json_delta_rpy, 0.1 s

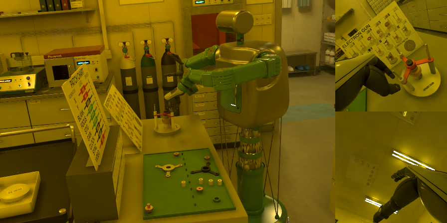R 376 -252 347, 93 0 36, -36 0 93, 96, tips 15 -12 123, 21 106 124, 4 106 125. L 460 -60 140, -1 -13 -99, -94 34 -3, 11, tips 15 -27 125, 15 -62 126, 7 -45 63. Base. Camera 1128 1519 702, -36 -88 -31, -91 40 -8

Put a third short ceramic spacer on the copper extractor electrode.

{"left": {"position": {"x": 5.5, "y": 22.7, "z": -3.4}, "rotation": {"roll": 0.0, "pitch": 0.0, "yaw": 0.3}, "grip": 0.17, "thumb": {"thumb_x": 0.0, "thumb_y": -1.1, "thumb_z": 0.0}, "middle": {"middle_x": 0.0, "middle_y": -1.0, "middle_z": -0.6}}}
